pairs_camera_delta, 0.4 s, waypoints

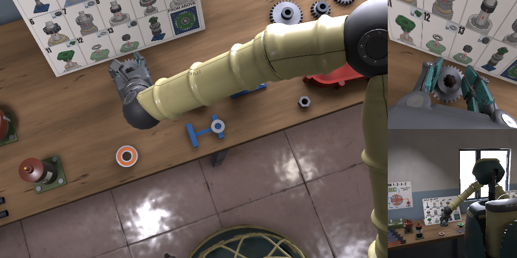R -168 -158 1073, -27 -50 82, 92 -38 7, 52. Base. Camera 1822, 0 -20 -98

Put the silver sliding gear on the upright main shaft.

position x=+22 y=-11 z=-58 rotation rx=+0.3 ry=-0.1 rz=+0.3 grip=-10 | base forward=+0 left=+0 turn_left=+0.0
